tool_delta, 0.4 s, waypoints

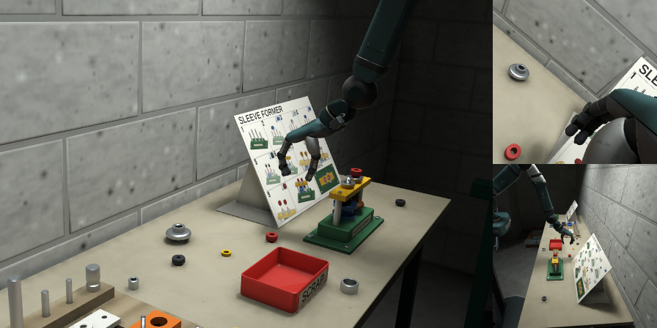R 142 389 1226, -5 100 -5, -85 -1 53, 42, tips 15 18 125, 24 75 125, 6 75 125. Base. Camera 555, 2 29 96, 100 -6 0

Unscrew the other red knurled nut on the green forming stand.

R385430457493517552500t500500500i500500500m500501500 B500500500
